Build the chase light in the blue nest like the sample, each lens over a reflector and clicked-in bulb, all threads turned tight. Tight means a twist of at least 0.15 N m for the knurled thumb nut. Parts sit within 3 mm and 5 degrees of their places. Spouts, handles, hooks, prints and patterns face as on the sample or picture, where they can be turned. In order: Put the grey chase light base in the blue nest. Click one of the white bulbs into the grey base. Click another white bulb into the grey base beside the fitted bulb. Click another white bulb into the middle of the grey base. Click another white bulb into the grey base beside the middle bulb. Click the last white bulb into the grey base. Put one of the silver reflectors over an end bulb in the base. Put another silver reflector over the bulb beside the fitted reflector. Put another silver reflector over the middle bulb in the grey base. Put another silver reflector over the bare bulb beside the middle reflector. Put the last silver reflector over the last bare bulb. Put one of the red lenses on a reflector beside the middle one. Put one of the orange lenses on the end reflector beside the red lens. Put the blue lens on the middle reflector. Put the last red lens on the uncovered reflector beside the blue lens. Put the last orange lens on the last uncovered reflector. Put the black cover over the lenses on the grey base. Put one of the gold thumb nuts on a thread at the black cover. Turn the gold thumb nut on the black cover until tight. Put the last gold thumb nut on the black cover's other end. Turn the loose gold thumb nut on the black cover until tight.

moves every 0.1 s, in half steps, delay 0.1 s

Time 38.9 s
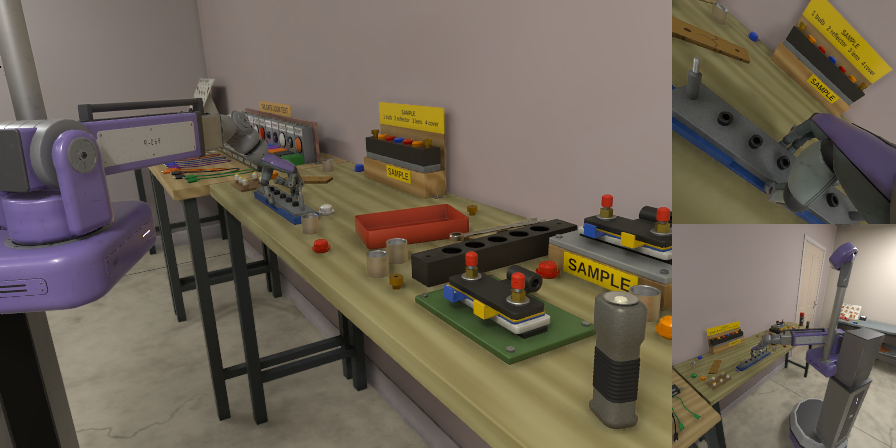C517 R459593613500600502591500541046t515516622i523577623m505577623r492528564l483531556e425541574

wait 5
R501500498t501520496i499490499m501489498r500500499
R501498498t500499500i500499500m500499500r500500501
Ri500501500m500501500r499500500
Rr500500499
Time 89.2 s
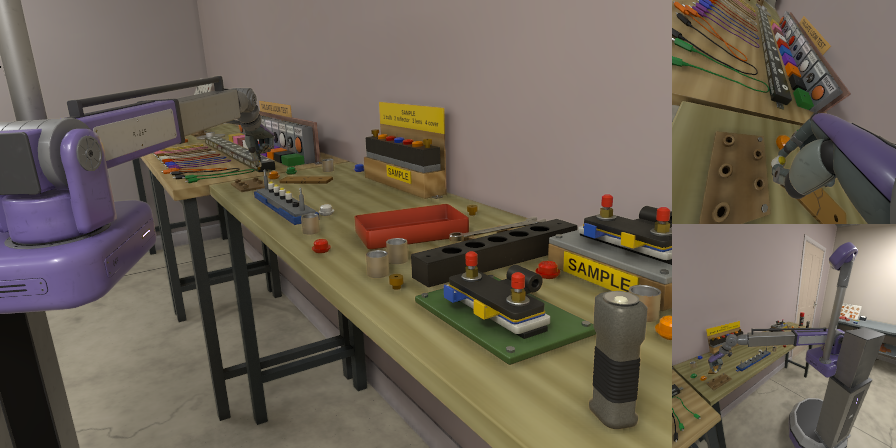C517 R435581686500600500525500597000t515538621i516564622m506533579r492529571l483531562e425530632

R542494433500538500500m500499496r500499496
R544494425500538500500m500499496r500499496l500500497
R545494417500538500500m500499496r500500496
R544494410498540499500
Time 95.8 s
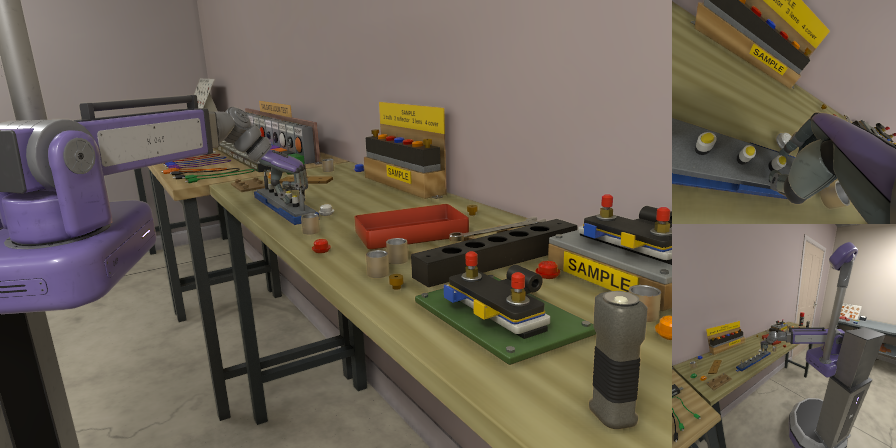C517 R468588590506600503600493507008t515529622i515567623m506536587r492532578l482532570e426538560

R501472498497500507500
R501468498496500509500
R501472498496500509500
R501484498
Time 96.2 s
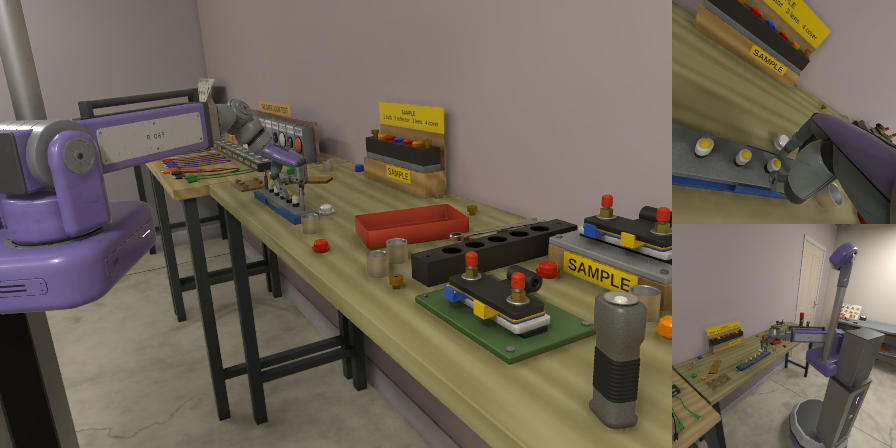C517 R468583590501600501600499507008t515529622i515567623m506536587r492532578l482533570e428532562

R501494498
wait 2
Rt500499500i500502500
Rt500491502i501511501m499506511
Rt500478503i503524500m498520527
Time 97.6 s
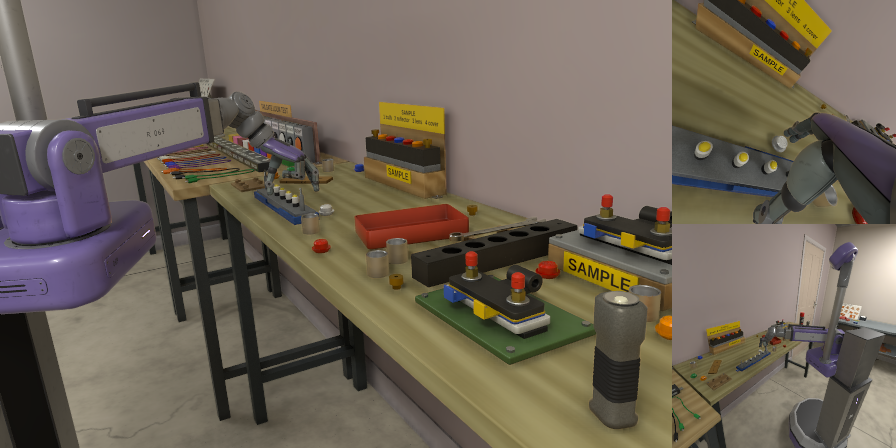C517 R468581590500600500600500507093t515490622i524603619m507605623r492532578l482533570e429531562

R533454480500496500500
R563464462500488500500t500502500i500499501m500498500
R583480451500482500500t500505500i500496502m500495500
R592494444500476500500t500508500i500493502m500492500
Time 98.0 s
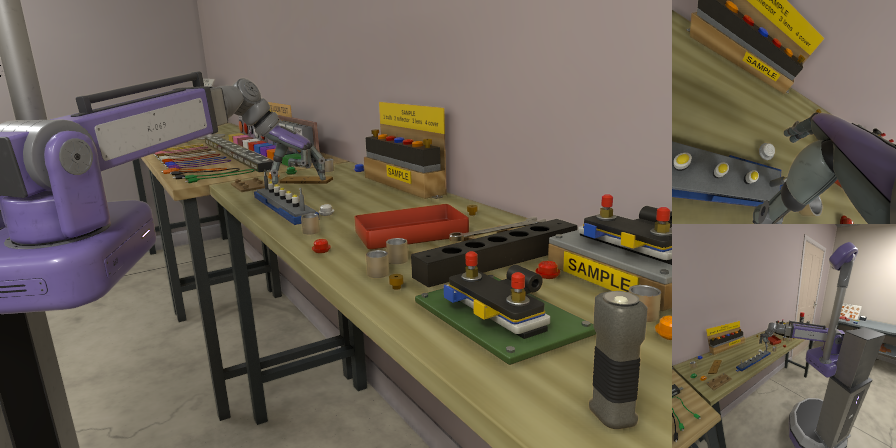C517 R477573585500600500599500513093t515491622i524603619m507604623r492532578l482533570e438525555

R592506440501474498500t500510500i500490503m500490500
R590508435501474498500t500511500i500490503m500489500
R583508429501474498500t500511500i500491502m500489500
R579508423501474498500t500511500i500491501m500489500
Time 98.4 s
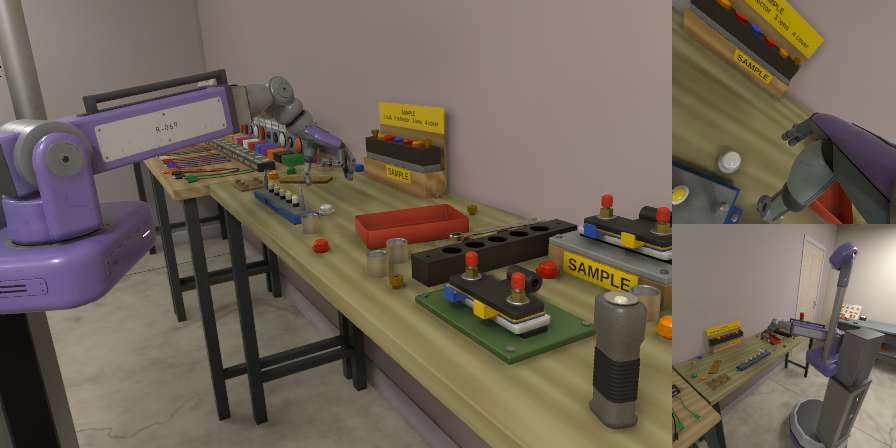C517 R498575571500600500594500533072t515504622i524591623m507591623r492532578l482533570e455526541

R570508419501476498500t500509500i500495501m500495500
R566508413500476500500t500507500i500496500m500495500
R557508409500476500500t500501500i500497500m500496500
R551508404500474500500t500498500i500498500
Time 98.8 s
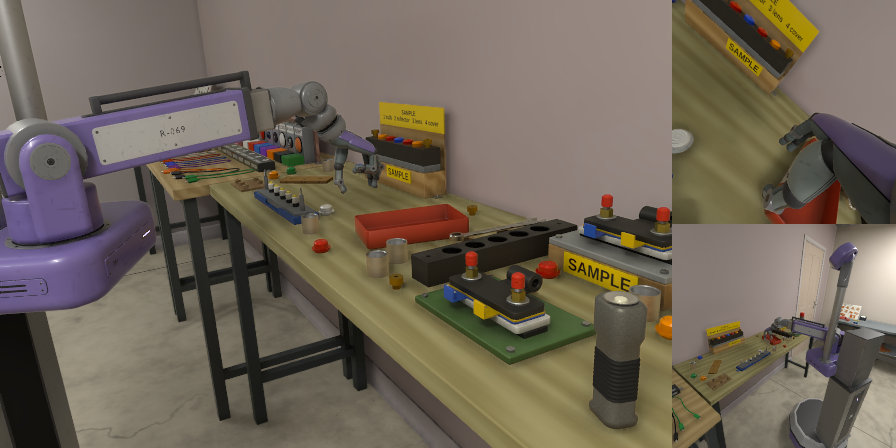C517 R511576556499600500588500548057t515513622i524585623m507584623r492532578l482533570e469528523

R542508398501474498500t500499500i500497500
R537506396499476497500i500501500m500498500
R529506395498476499500t500509499i500496500m500495499r500499498l501499499
R521506393500474500500t500502500i500500499m500500499r499500500l501500500
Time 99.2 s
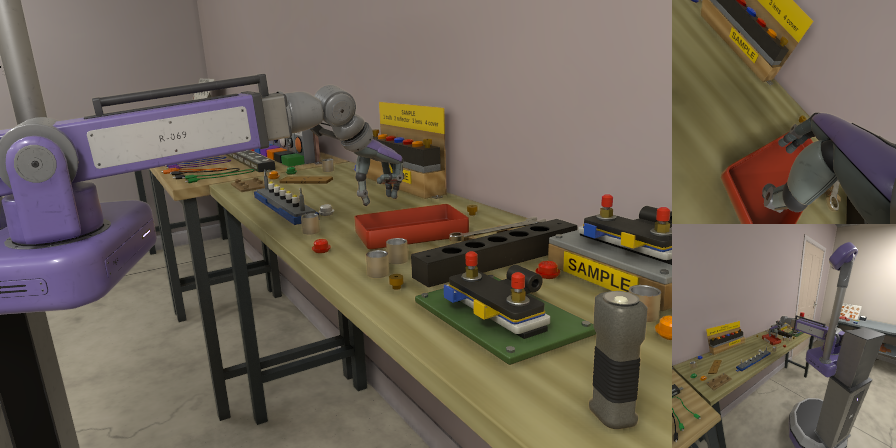C517 R520578535500600501578500563055t515512622i524583623m507581623r492532578l482533570e478529504

R513508390500472500500t500504500i500501500m500499500
R508508392498474499500t500497500i500501500m500503500
R506510396498476499500t500498500i500499500l500500501
R502510405500480500500i500498500
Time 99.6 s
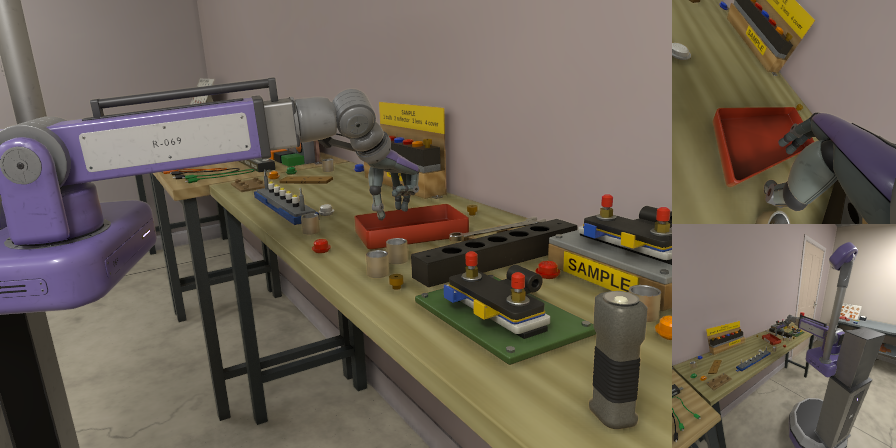C517 R523580513500600501565499576051t515515622i524583623m507580623r491532578l482532570e483531483

R501512428499488502500
R500512454
R501508478
R499502493498500499500
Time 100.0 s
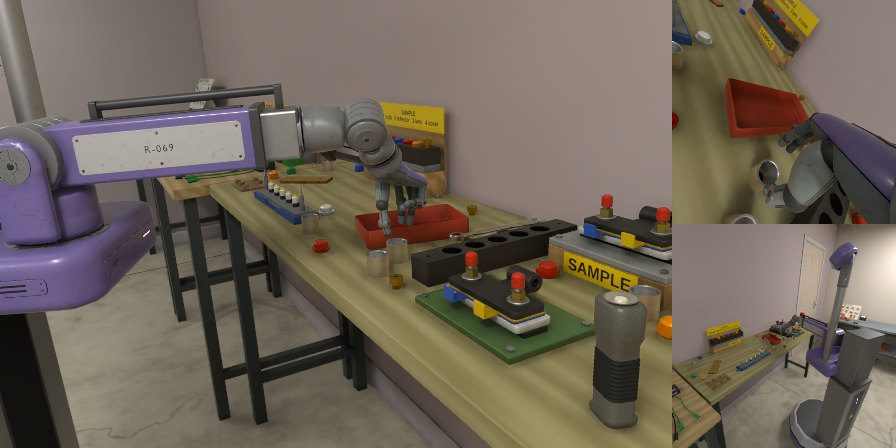C517 R523583500500600501559500581052t515514622i524581623m507581623r491532579l481532570e485533474

hold
hold
hold
hold
hold
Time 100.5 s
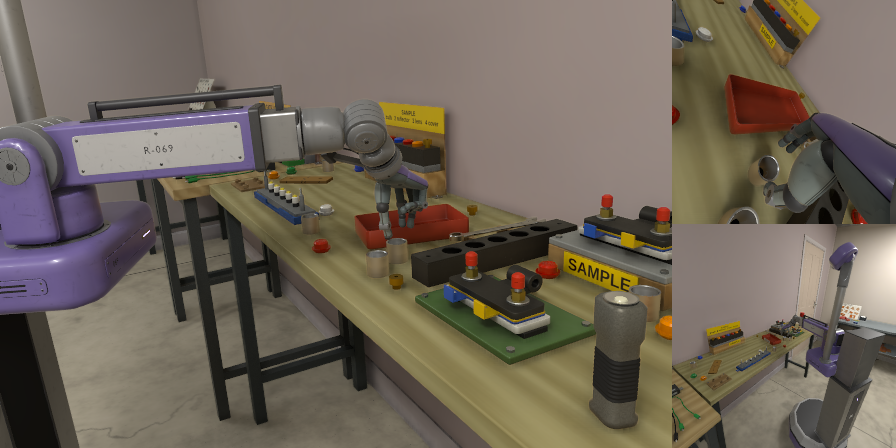C517 R523583500500600500559500581052t515514622i524581623m507581623r491532579l481532570e485533474

R498500499
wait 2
R498498499
hold
R498500499
R497508501
R496518505
R497532503
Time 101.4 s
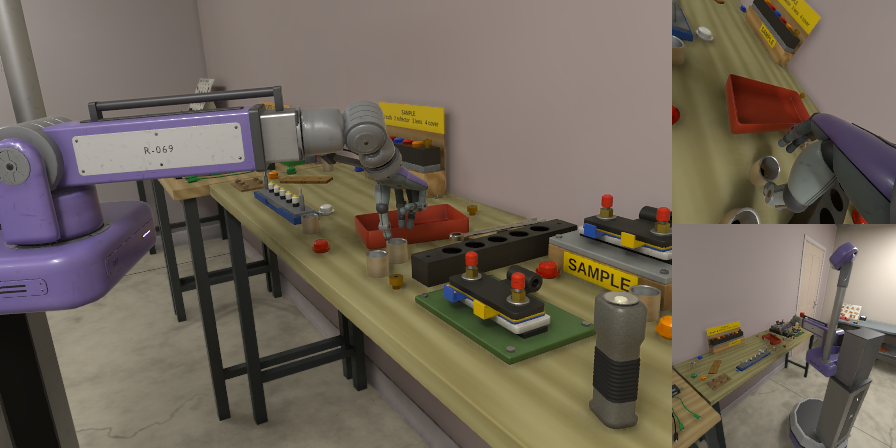C517 R523584500500600500559500581052t515514622i524581623m507581623r491532579l481532570e484535475

R497538501t500502500i500499500m500499500
R498530499t500505500i500496500m500495500
R499518497t500508500i500492500m500492500
Rt500510500i500490500m500489500
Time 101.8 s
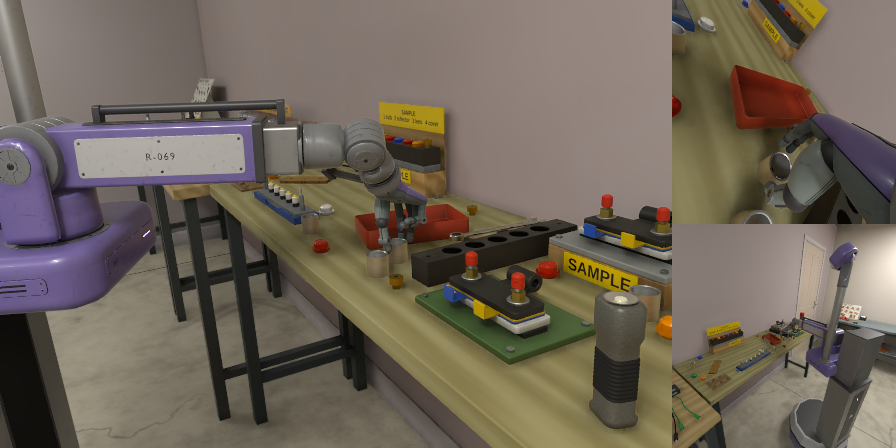C517 R522591501500600500559500581047t515517622i524579623m507579623r491532579l481532570e484540475

Rm500493500
R498498499t500505500i500494500m500496500
Rt500498499i500497499m500498499
Rt501508497i499493499m499494498r501499496l501500497
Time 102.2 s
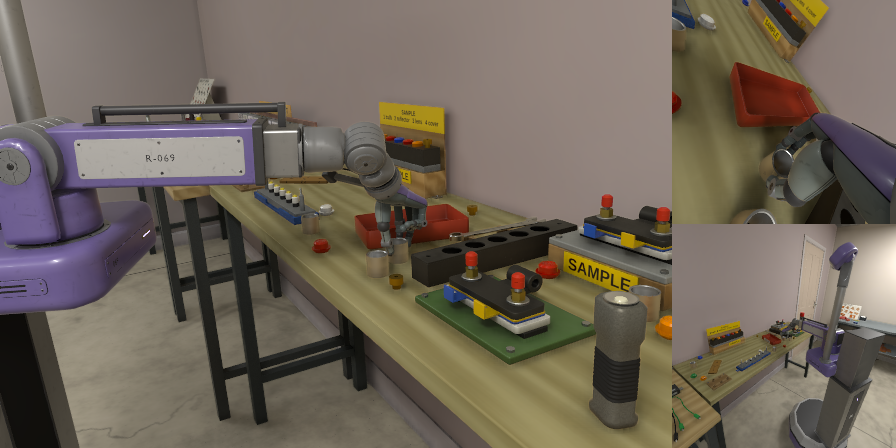C517 R522592501500600500559500581035t515522623i524571623m507572623r491532579l481532570e484540475

Rt502518494i499490498m499490497l502499496
R498494499t501514496i499494499m500494498r500499496
R498476499t501516496i499491499m500491498r500499496l502500496
R497454503r500499496l502500496
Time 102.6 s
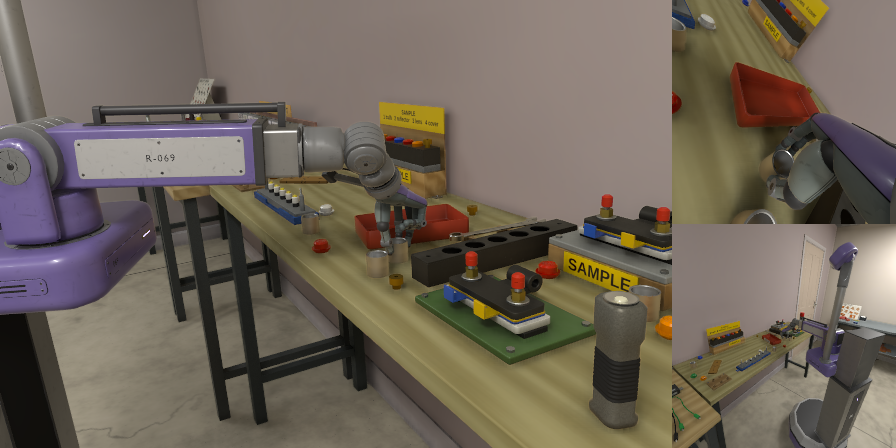C517 R522591501500600500559500581032t516522621i524569623m506570622r492531575l483531567e484539475

R491438526i499490498m500490498r500499496
R484434556500504500500r500499496l501499496
R476454584500508500500
R471476601500510500500r500499496l500499496
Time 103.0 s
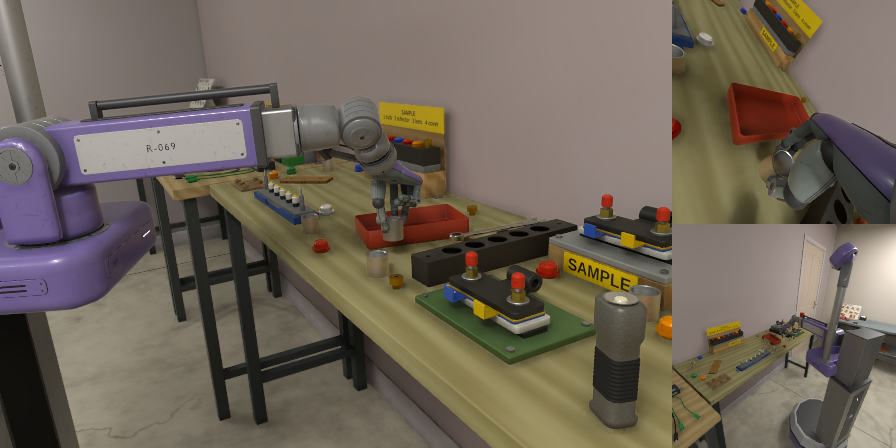C517 R520579509500600500560500580032t515522622i524568623m506569623r492530571l484531562e481529484

R466490607502510501500t501519495m499490497r500499496l500500497
R464494611503512499500t501521494i499489498m499489496r500499496
R463496608503512499500t502524493i498488498m499488496r500500496
R462496606501512498500r500500496l500501499
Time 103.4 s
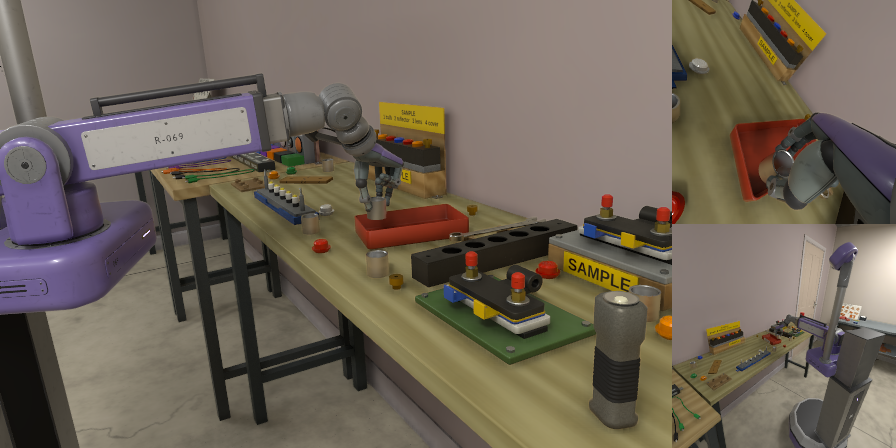C517 R514577531500600500567500575032t515522622i524568623m506569623r492528567l483530558e473528503

R458494606500510500500
R455494607502510501500r500500497
R454494604502510501500
R451496601503512499500t502522493i499488497
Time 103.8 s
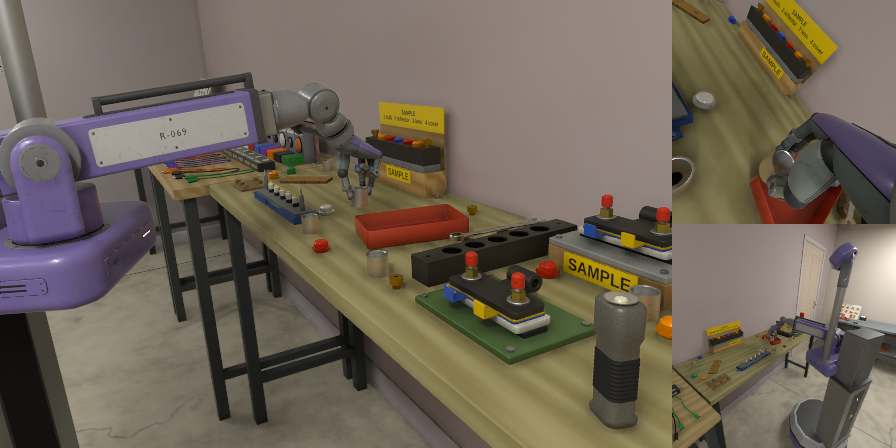C517 R505577554500600500572501569032t515522622i523568623m506569623r492529565l483531556e465527523

R450496600503512499500t501521494
R447496601502510501500
R445494600500510500500t502522493
R442494597500512500500
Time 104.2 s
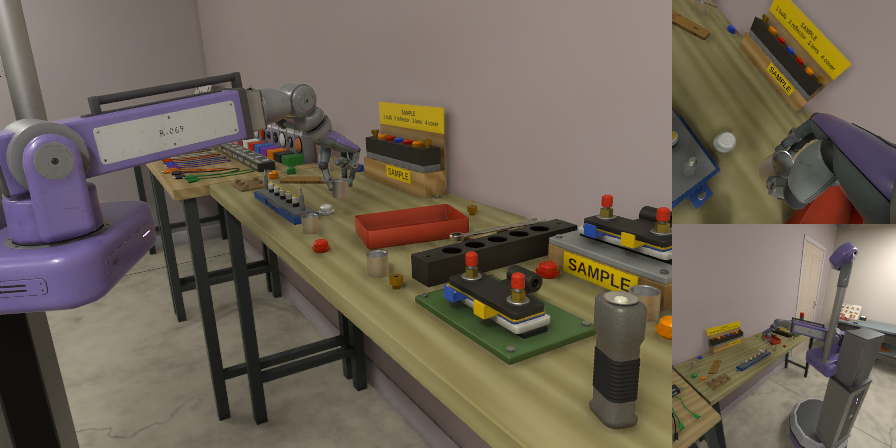C517 R494576576500600500578500563031t515522622i524568623m506569623r492529564l483531556e455527541

R439494595502512501500t502523492
R436496596502510501500
R434496596502510501500
R432494590502512501500
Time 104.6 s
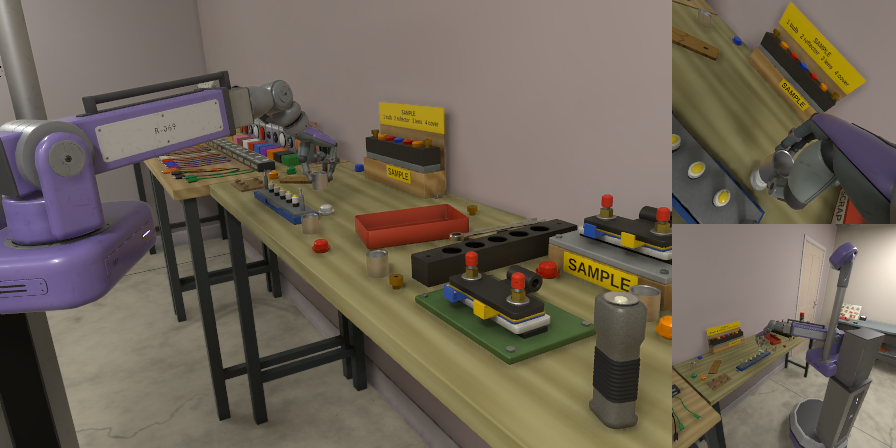C517 R482575596500600500583500556031t515522621i524568623m506569623r492529564l483531556e444526560

R428494589502512501500
R427494586500512500500
R425496587500512500500
R425496583502512501500
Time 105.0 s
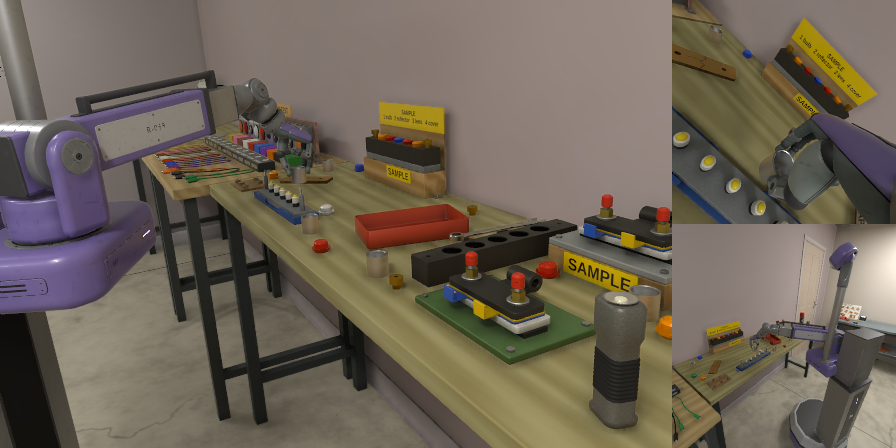C517 R467574615500600500587500549031t515522621i524568623m506569623r492529564l483531556e431526578

R424496578502512501500
R430498570502510501500
R448504554500506500500t502523493m500487495
R468510534
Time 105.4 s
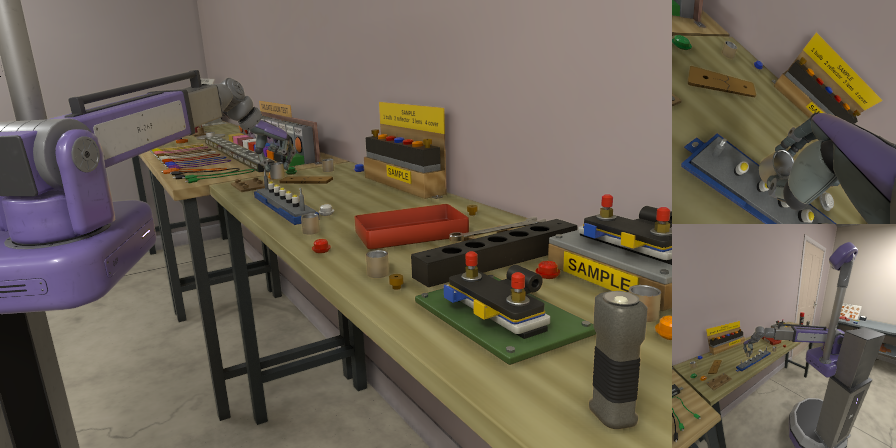C517 R452574632500600500591500541031t515522621i524568623m506569623r492529564l483531556e419526593

R485506515
hold
R499498497
hold
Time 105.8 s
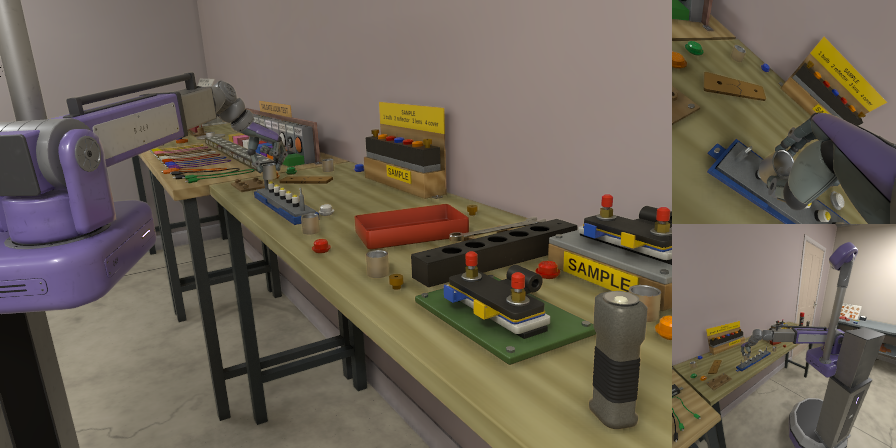C517 R449576635500600500591500541031t515522621i524568623m506569623r492529564l483531556e418527595

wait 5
R502498496
hold
hold
R501498498
hold
hold
R502502501
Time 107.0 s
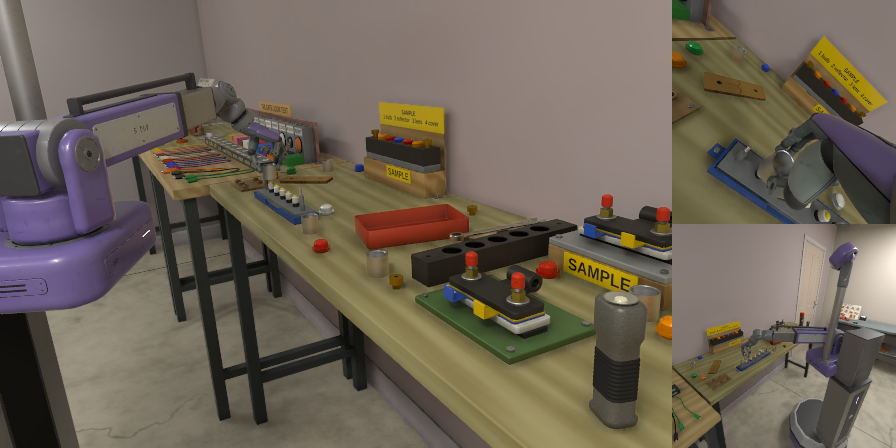C517 R449576635500600500591500541031t515522621i524568623m506569623r492529564l483531556e418527595

R504508502
R502516501
R500522500
R501526498
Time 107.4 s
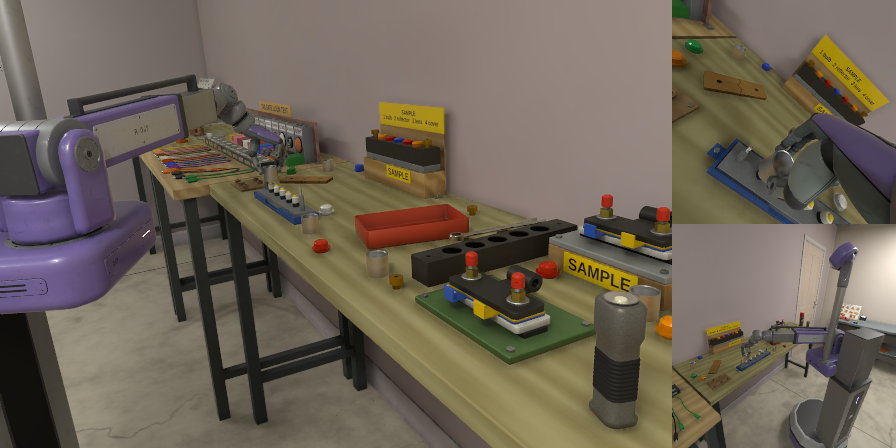C517 R449578635500600500591500541031t515522621i524568623m506569623r492529564l483531556e418529596

R501526498
R501522498
R499518497
R499514497
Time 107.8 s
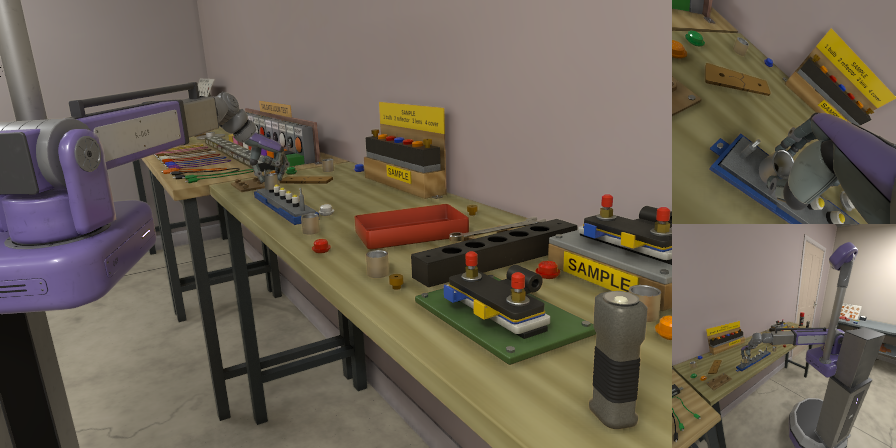C517 R449584635500600500591500541031t515522621i524568623m506569623r492529564l483531556e418534596

R501510498
hold
hold
Rt502522494i498488497m500487495
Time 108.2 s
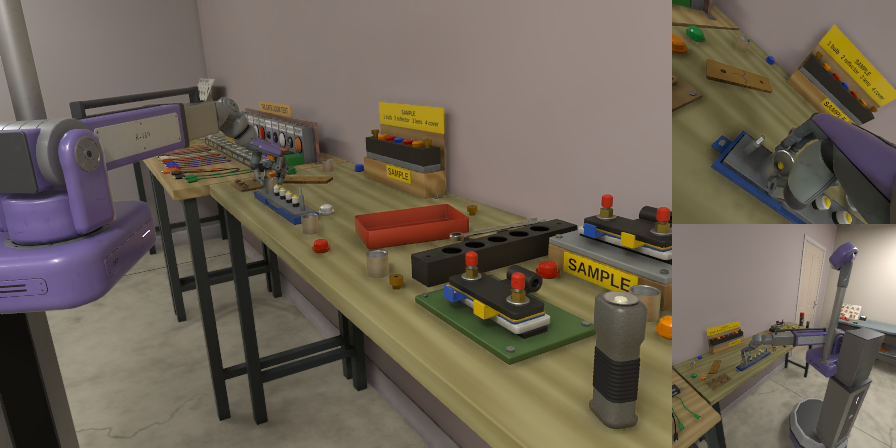C517 R449586635500600500591500541031t515522621i524568623m506569623r492529564l483531556e418535596

hold
hold
Rt501512497i499494499m500494498r500500499
R499496497t500501500i500501500m500501500r500500501
